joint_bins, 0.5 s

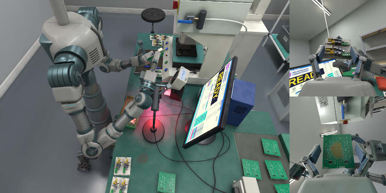R joints 8 26 -15 130 -60 32 35, 392 -56 1214, 29 84 46, -4 50 -87, 96. L joints 3 2 -22 120 -55 42 -109, 375 -33 1199, 20 -70 69, -84 -48 -24, 75. Torso joints 428. Base. Camera 344 -740 1759, -1 63 -78, 100 1 0

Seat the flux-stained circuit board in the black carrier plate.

115 128 147 123 146 147 114 255 124 133 131 135 130 128 131 183 128 128 128 128
